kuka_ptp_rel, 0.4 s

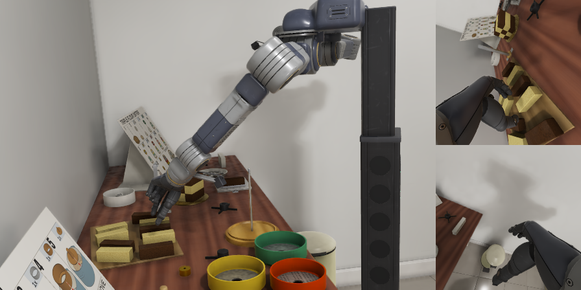R joints 97 93 -72 133 67 -106 104, 319 -404 346, 12 5 -99, 29 -96 -2, 96, tips 15 -12 123, 21 106 124, 4 106 125, -13 107 122, -28 104 102. L joints 88 85 -133 87 -8 15 36, 437 433 89, 44 27 -86, -54 84 -1, 47, tips 15 -16 124, 24 -77 125, 6 -78 125, -10 -40 66, -21 -39 60. Torso joints 670. Base. Camera -161 1474 515, 36 -91 -20, -93 -35 -7

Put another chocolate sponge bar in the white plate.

R: PTP_REL {A1 -0.11, A2 -0.02, A3 -0.14, A4 -0.11, A5 -0.10, A6 0.04, A7 0.01}
L: PTP_REL {A1 4.54, A2 -0.99, A3 0.01, A4 -6.86, A5 -2.82, A6 9.32, A7 -0.94}
L: GRIP(46.8)
